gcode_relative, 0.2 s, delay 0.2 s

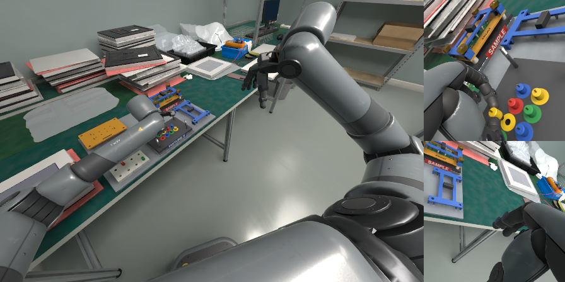R 505 -291 264, 0 0 -100, 100 0 0, 96, tips 17 -13 122, 29 106 123, 6 107 125, -18 107 121. L 662 66 60, 2 1 -100, -100 1 -2, 1, tips 17 -32 107, 25 -56 109, 6 -45 64, -14 -43 56. Base. Camera 125 -23 527, 63 -19 -75, -29 -96 0

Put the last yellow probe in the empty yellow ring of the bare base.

T2 G91 G1 X-0.1 Y-0.1 Z-0.6 A0.0 B0.0 C0.0 S0.5
